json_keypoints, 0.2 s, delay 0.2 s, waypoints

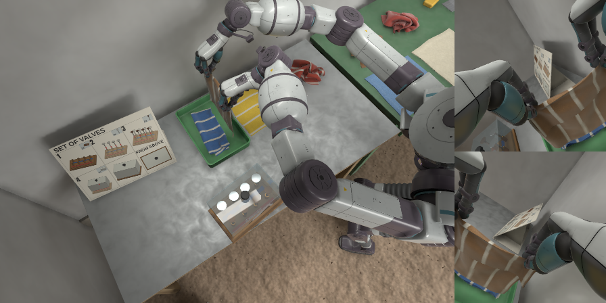R 969 -193 304, 16 18 -97, 67 71 24, 0, tips 20 48 154, 31 62 155, 6 61 155. L 845 -60 304, 23 17 -96, -77 -57 -29, 0, tips 21 -46 153, 30 -64 155, 6 -61 153. Base. Camera 612 542 1268, 17 -39 -91, -96 -27 -6
{"right": {"points": [950.0, -214.7, 420.1, 962.0, -200.0, 301.1, 975.4, -185.9, 305.9], "thumb": [20.2, 48.4, 154.1], "index": [31.4, 61.9, 154.7], "middle": [5.7, 61.2, 154.8]}, "left": {"points": [817.4, -79.7, 419.0, 837.7, -65.5, 301.2, 853.0, -54.0, 306.9], "thumb": [21.2, -46.4, 153.2], "index": [30.4, -64.0, 155.3], "middle": [6.4, -60.8, 152.7]}, "base": [0.0, 0.0, 0.000]}

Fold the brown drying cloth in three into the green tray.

{"right": {"points": [952.3, -213.0, 418.0, 964.3, -199.3, 299.0, 977.7, -185.2, 303.6], "thumb": [24.9, 81.1, 140.3], "index": [28.9, 42.0, 145.5], "middle": [6.8, 50.6, 149.0]}, "left": {"points": [818.2, -79.1, 417.2, 839.1, -65.1, 299.4, 854.4, -53.7, 305.2], "thumb": [24.6, -76.4, 140.7], "index": [28.4, -42.1, 145.3], "middle": [6.7, -55.2, 149.5]}, "base": [1.0, 0.0, 0.001]}
